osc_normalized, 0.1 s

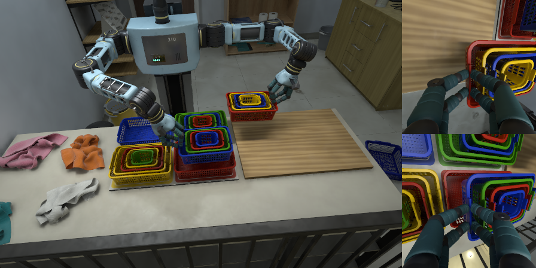R 547 38 155, 1 41 -91, 0 91 41, 0, tips 19 -6 129, 19 8 131, -19 8 131, -19 -5 129. L 373 460 187, 0 -34 -94, 0 -94 34, 0, tips 19 7 130, 19 -7 130, -19 -7 130, -19 7 130. Base. Camera 1191 114 806, -72 2 -70, 7 100 -5

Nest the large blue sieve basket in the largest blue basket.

[-0.064, -0.087, 0.028, 0.000, 0.000, 0.000, 1.00, 0.000, 0.000, 0.000, 0.000, 0.000, 0.000, 0.000, 0.000, 0.000, 0.000, 0.000, 0.000, 0.083, -0.110, 0.000, 0.000, 0.000, 0.000, 1.00, 0.000, 0.000, 0.000, 0.000, 0.000, 0.000, 0.000, 0.000, 0.000, 0.000, 0.000, 0.000, 0.000, 0.000, 0.000]
